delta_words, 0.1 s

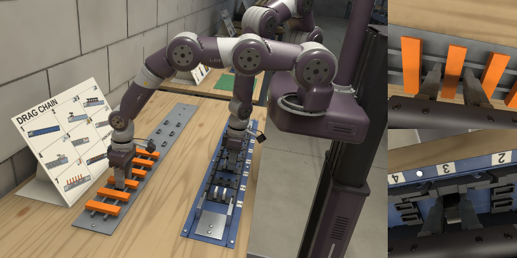R 184 622 1005, 0 100 0, -25 0 -97, 27. L -183 621 865, 0 100 0, -25 0 -97, 40. Base. Camera 656, 3 44 90, 100 -7 0

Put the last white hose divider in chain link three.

R down 3 tipaway 0 open 15 L right 0 close 32 B500500500
